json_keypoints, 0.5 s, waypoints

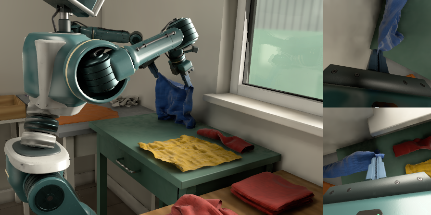R 596 59 1040, 52 8 -85, 0 -100 -10, 2. L 594 307 1042, 52 -12 -84, -85 -9 -52, 2. Base. Camera -340 -1106 1291, 55 80 -24, 83 -56 4
{"right": {"points": [533.1, 48.9, 1142.1, 596.1, 69.5, 1041.4, 596.0, 47.8, 1039.3]}, "left": {"points": [531.0, 321.1, 1143.5, 584.6, 306.1, 1036.6, 603.1, 308.0, 1047.8]}, "base": [0.0, 0.0, 0.000]}

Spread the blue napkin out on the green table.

{"right": {"points": [486.7, 50.1, 1103.0, 544.2, 69.1, 998.9, 544.0, 48.8, 997.0]}, "left": {"points": [485.0, 319.2, 1104.2, 531.7, 306.2, 993.8, 551.6, 307.8, 1004.4]}, "base": [-0.5, -0.4, -0.001]}
